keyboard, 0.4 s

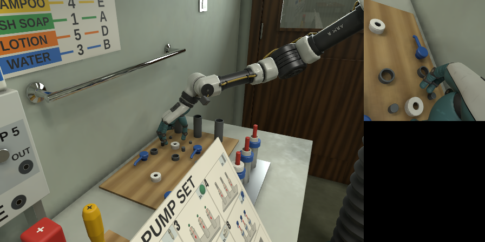R -40 468 831, 1 100 -1, -95 1 -32, 54, tips 15 12 124, 23 81 125, 6 81 125, -10 40 66, -21 39 60. Base. Camera 515, -1 43 90, 100 3 0

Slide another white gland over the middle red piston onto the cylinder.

> f1 w1
